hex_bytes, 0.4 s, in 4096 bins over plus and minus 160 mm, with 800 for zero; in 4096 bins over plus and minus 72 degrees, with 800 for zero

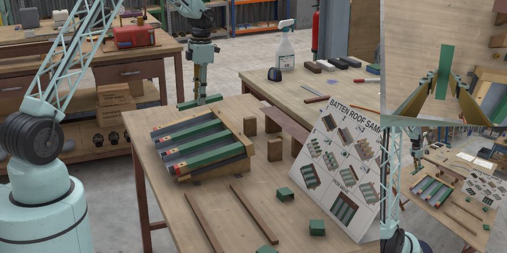R 0 697 1994, -7 100 0, 28 2 -96, 36. Base. Camera 816, -2 38 92, 100 6 0

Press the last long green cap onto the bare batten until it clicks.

529B836CF7F983E813D8C800800800
